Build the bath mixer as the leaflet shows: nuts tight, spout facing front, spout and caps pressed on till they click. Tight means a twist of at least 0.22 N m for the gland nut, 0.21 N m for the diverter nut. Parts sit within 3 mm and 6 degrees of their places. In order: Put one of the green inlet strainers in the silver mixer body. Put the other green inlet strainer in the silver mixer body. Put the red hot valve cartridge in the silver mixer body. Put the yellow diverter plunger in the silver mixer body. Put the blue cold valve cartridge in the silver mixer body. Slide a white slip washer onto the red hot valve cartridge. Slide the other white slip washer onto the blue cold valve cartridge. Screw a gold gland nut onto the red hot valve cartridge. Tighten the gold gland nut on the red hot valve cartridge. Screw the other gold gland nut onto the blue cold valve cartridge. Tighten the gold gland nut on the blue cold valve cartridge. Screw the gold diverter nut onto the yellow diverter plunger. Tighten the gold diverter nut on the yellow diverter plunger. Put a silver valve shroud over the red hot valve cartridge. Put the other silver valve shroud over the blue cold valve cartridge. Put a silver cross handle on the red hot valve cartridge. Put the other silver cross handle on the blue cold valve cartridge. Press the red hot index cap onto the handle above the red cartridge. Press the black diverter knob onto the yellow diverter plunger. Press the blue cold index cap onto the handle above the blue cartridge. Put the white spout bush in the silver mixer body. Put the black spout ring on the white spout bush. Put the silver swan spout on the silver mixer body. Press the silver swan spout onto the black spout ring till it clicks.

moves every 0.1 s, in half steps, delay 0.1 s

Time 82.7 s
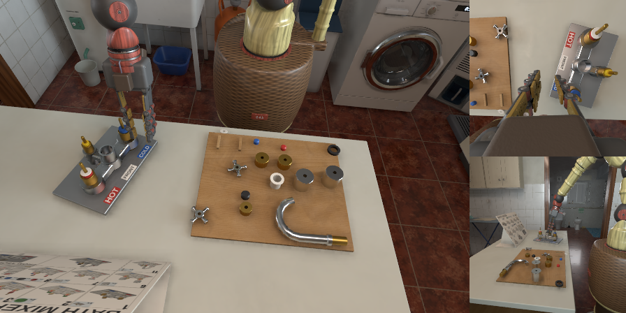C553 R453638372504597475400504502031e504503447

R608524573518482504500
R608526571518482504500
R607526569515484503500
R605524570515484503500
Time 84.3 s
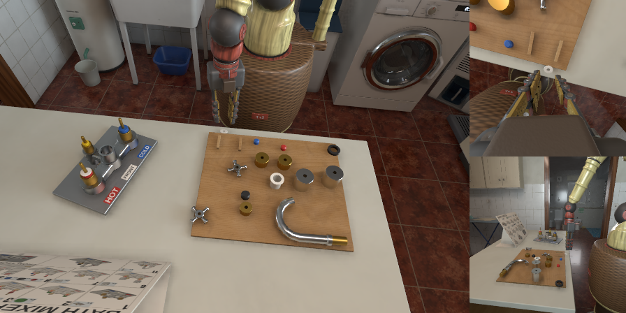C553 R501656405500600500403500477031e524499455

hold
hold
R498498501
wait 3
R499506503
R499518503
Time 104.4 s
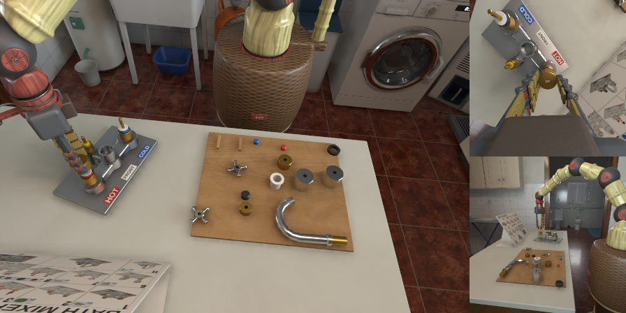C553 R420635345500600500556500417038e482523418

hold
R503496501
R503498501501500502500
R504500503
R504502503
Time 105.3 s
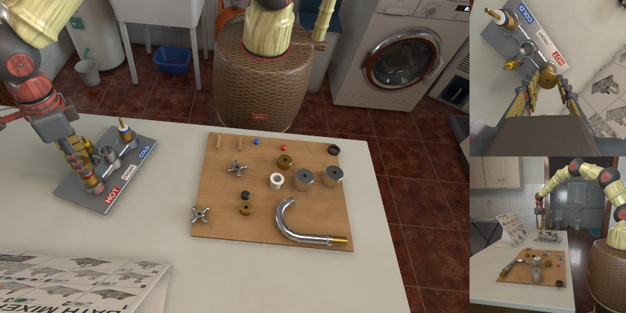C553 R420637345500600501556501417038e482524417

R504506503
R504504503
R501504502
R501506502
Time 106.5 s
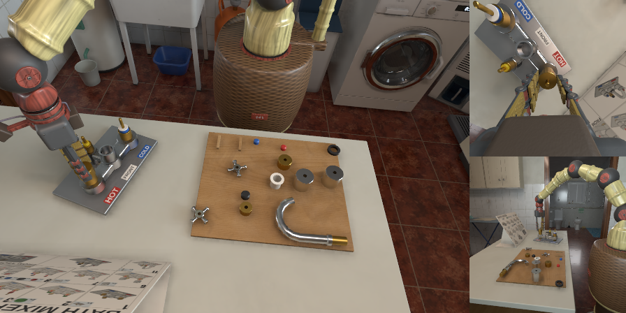C553 R420642345499600501556501417038e481526416

hold
hold
R505496504
hold
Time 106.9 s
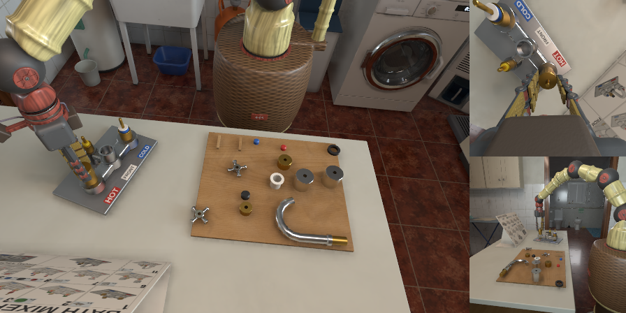C553 R420642344500600501556501417038e481526416

hold
hold
hold
R504492503
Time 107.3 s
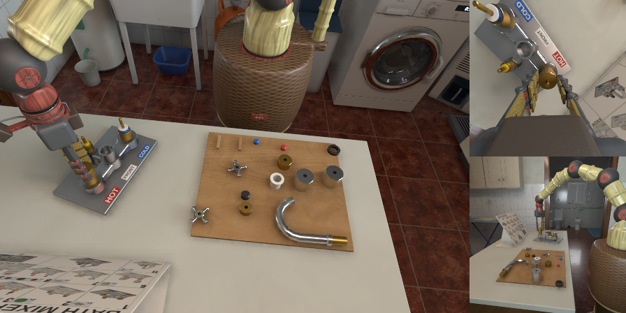C553 R420643345500600501556501417038e481526416

R504490503498500501500
R505490504496500505500
R504492507494500506500
R503498505496500505500
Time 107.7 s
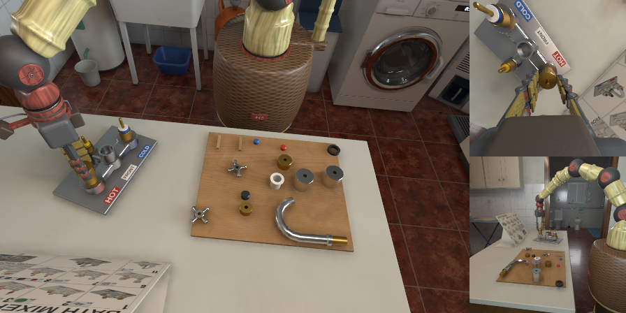C553 R420642345498600499556500417038e482525417

R502506504
R503508501
R503508501
R503512501
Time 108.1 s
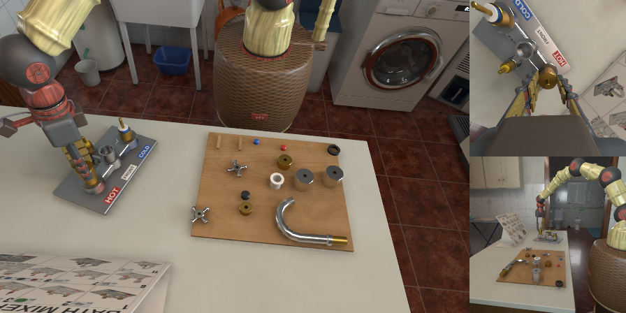C553 R420642345496600497556500417038e483524418

R501516502
R500498500500500500500
R503496501
hold
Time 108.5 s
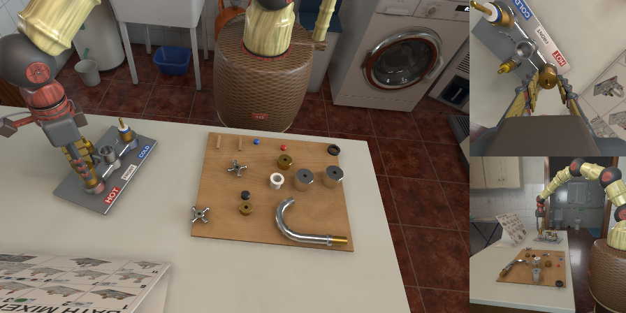C553 R420642345496600497556499417038e482524418

hold
hold
R502494504
hold
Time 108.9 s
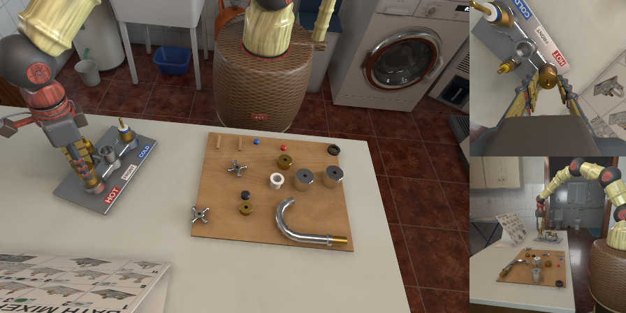C553 R420642345496600497556500417038e483524418

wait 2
R501494502
R502492504
R501490502
R503492501501500502500
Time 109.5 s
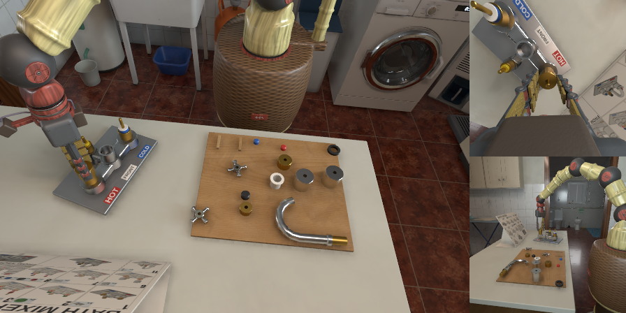C553 R420642345496600497556500417038e483524418

R503498501
R503504501
R501506502
R501504502
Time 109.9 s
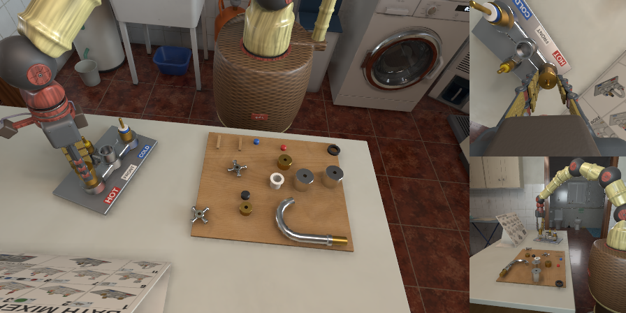C553 R420643345496600498556500417038e483524418

R502504504
R504506503
hold
hold
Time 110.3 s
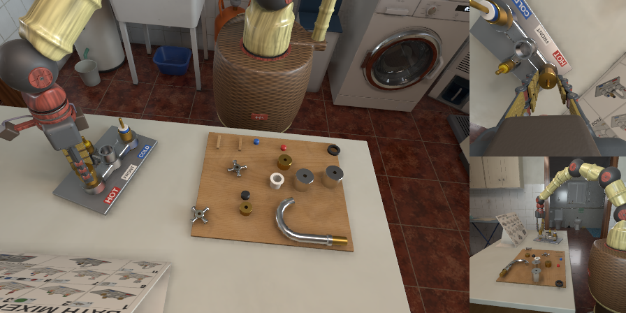C553 R420644345496600498556500417038e482525417

R502504504
R502506504500508500500
R502506504498546501500
R502506504497586499500
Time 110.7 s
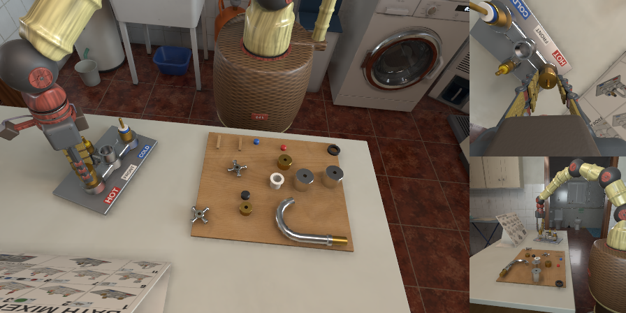C553 R420644345496600498550500413038e482525417

R502506504495606498500
R503506505492612498500
R503506505492612498500
R503506505492610498500
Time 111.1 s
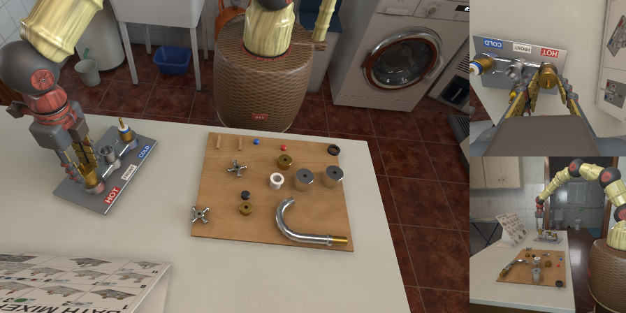C553 R420644345495600499475497403038e483525417

R503506505492610498500
R503504505492612498500
R506504506493612499500
R506504506493612499500
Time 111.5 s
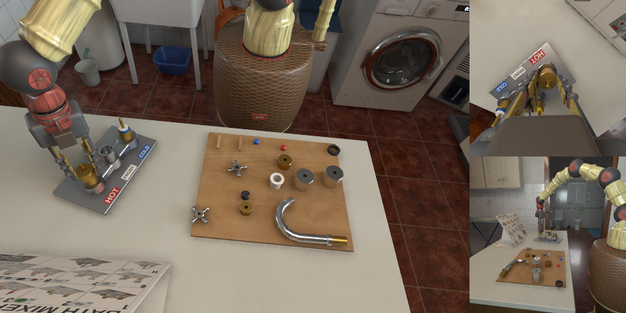C553 R420644345496600498412496453038e482525417

R505504504495612498500
R505504504495612498500
R506504503495610498500
R506504503495610498500
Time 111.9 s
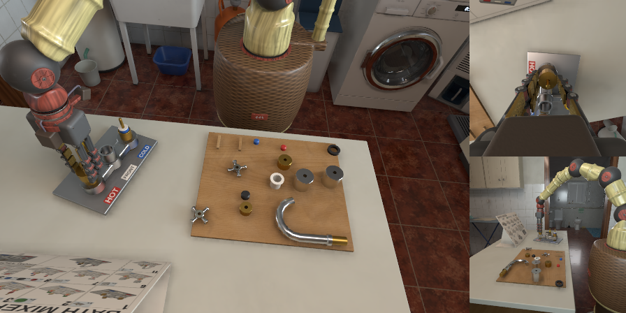C553 R420645345495600497406496533038e483525417

R506504503495612496500
R506504503494612494500
R505502502493610495500
R505502502494610497500
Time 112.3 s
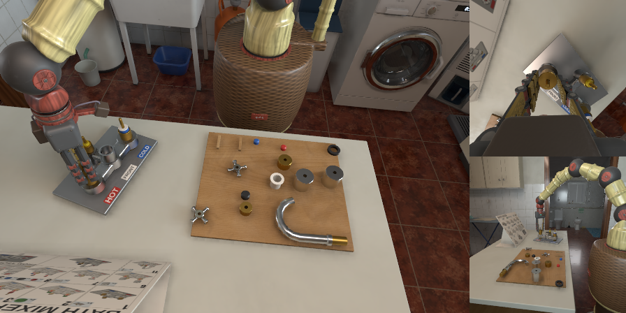C553 R421645345495600498460499592038e483525417

R505502502494612497500
R504502503491612496500
R504502503489612497500
R504500503490612499500
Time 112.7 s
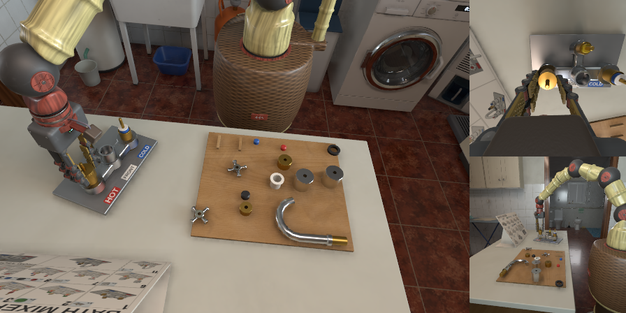C553 R421645345496600499541502591038e483525417

R504500503493610499500
R504500503493610499500
R504500503491612500500
R504500503494612501500
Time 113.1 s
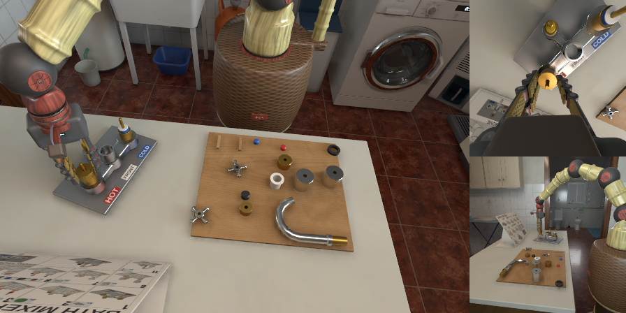C553 R420645345497600498595504532038e482526417

R502500504494612501500
R502500504496604500510
R502500504497566499509
hold
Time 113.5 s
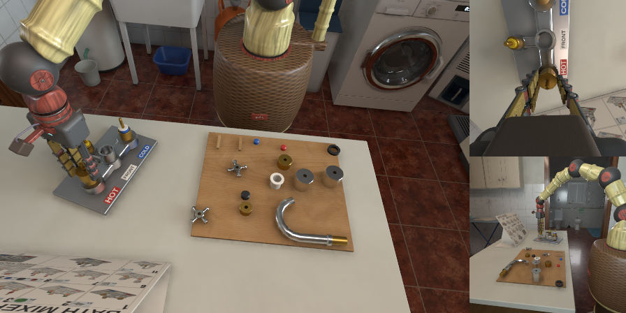C553 R420645345496600498590503457038e482525417

hold
R504500503498500501500
hold
R504496503500492500500
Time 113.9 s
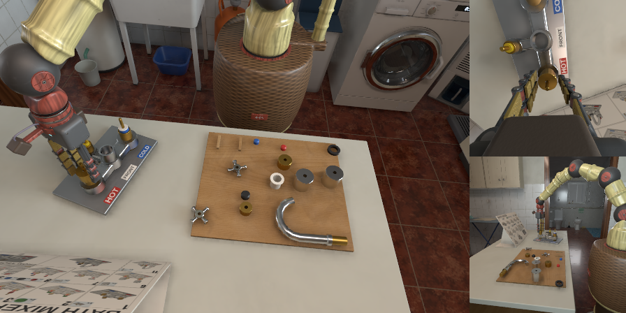C553 R420646345495600498588503453047e482525417

R504494503503456501500
R502496504504418503500
R502496504504400503500
R502496504505398502500
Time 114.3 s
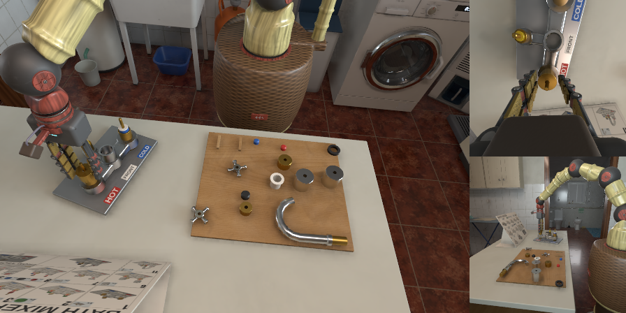C553 R420646345495600498600505493047e483525417

R504496503505396502500
R504496503504396503500
R503496501504396503500
R501496502504396503500
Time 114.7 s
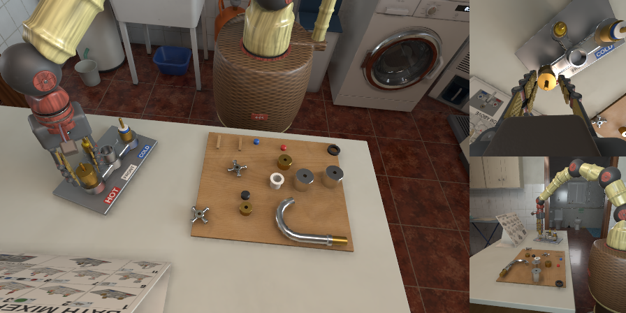C553 R421646345495600498576505565047e483525417

R501496502505396502500
R502496504505398502500
R503496501504398503500
R504496503504396503500
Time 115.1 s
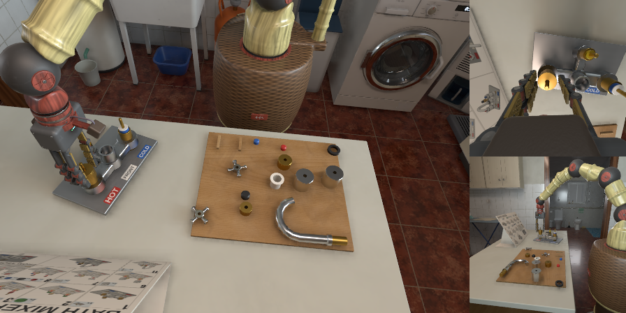C553 R421646345496600498508503600047e482525417

R502494504504396503500
R501496502505396504500
R501496502505396504500
R503496501505396502500
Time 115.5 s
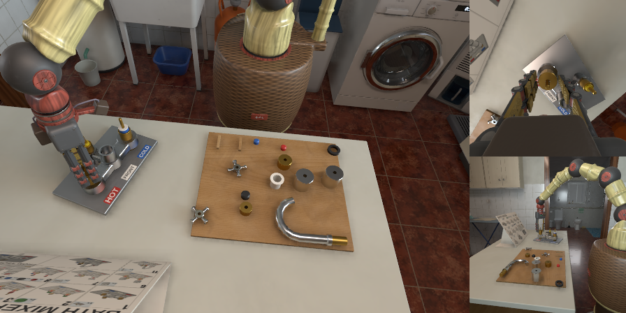C553 R421646345495600497435499576047e483525417

R501496502505398502500
R501496502504398503500
R502496504504396503500
R504496503505396504500
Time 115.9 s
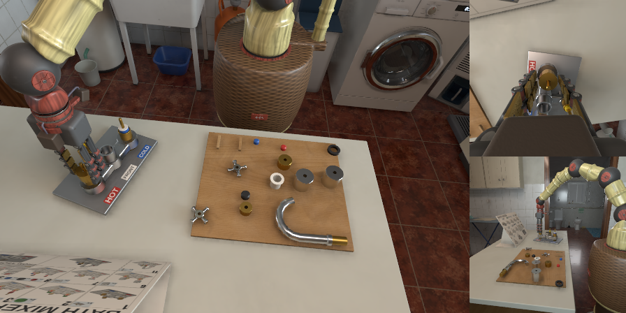C553 R420646345496600497400496509047e482525417

R503496501505396504500
R503496501505396502500
R501496502505396502500
R502496504504398503500
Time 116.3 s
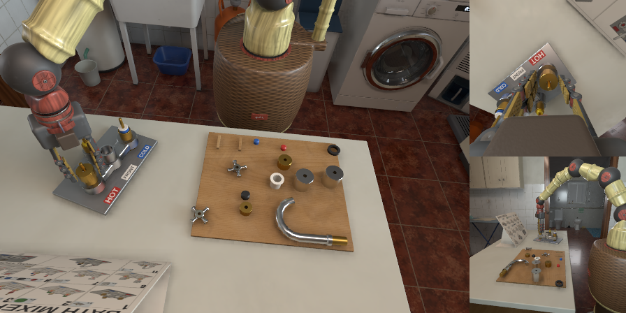C553 R421645345495600498418495443047e482525417

R502496504504398503500
R504496503504396503500
R503496501504396503500
R503496501504396503500
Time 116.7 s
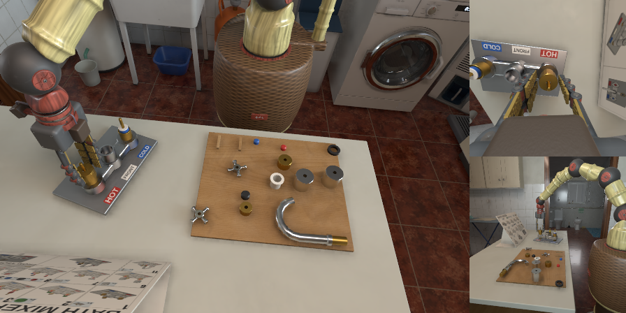C553 R421646345496600497491497400047e482525417

R501496502506396503500
R502496504505404504484
R504496503503440501500
hold
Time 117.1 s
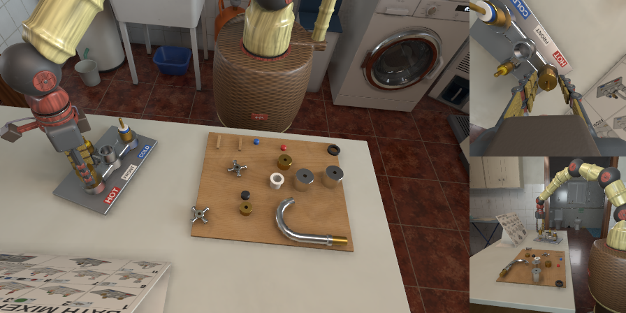C553 R421646345495600498559501419047e483525417

R501496502500498500500
hold
hold
hold
